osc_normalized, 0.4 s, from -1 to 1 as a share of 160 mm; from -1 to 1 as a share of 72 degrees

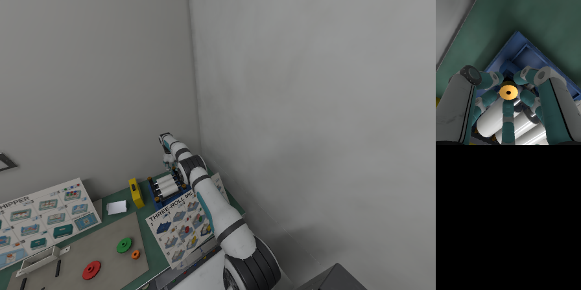R 809 -3 145, 0 0 -100, -97 25 0, 35, tips 0 -25 146, 25 -8 146, 15 21 146, -15 21 147, -25 -8 146. Base. Camera 17 139 906, 67 -44 -60, -55 -83 0

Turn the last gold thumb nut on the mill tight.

[0.002, 0.004, -0.001, 0.000, 0.002, 0.016, 0.62, 0.000, 0.022, 0.000, -0.025, 0.009, 0.000, -0.014, -0.023, 0.002, 0.021, -0.023, 0.004, 0.020, 0.012, -0.002, 0.000, 0.000, 0.000]
